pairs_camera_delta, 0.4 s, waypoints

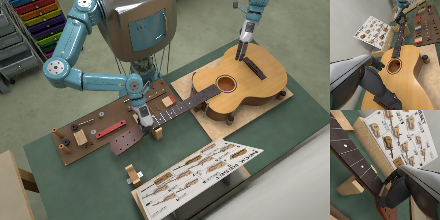R -95 80 1040, -22 56 80, 52 76 -39, 26, tips 16 18 124, 15 73 125, 7 45 63. L 349 -287 1107, 0 44 90, 23 -87 43, 96, tips 15 12 123, 21 -106 124, 4 -106 125. Base. Camera 1089, 0 -45 -89

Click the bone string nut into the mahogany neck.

R: position x=+0 y=+0 z=+1 rotation rx=-0.2 ry=-0.3 rz=+0.2 grip=+7 thumb thumb_x=+0 thumb_y=-5 thumb_z=+0 index index_x=+0 index_y=+5 index_z=+0 middle middle_x=+0 middle_y=+0 middle_z=+0 | L: position x=+1 y=+0 z=+0 | base forward=+0 left=+0 turn_left=+0.0
